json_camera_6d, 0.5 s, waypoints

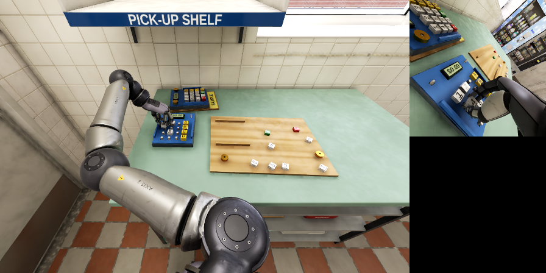R -162 -55 631, 0 71 70, 100 1 -1, 15, tips 12 25 104, 20 53 105, 5 53 105, -9 37 47. Base. Head -67 45. Camera 463, 0 -71 -70
{"arm": {"position": [-0.162, -0.055, 0.631], "rotation": [0.012, -0.703, 0.711, 1.000, 0.008, -0.008], "gripper": 0.015, "thumb": [0.012, 0.025, 0.104], "index": [0.020, 0.053, 0.105], "middle": [0.005, 0.053, 0.105], "ring": [-0.009, 0.037, 0.047]}, "base": [0.000, 0.000, 0.000], "head": [-1.168, 0.778]}

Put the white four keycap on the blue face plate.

{"arm": {"position": [-0.163, -0.047, 0.640], "rotation": [0.015, -0.704, 0.710, 1.000, 0.008, -0.013], "gripper": 0.001, "thumb": [0.014, 0.037, 0.100], "index": [0.019, 0.047, 0.104], "middle": [0.005, 0.048, 0.103], "ring": [-0.009, 0.036, 0.047]}, "base": [0.000, 0.000, 0.001], "head": [-1.168, 0.778]}
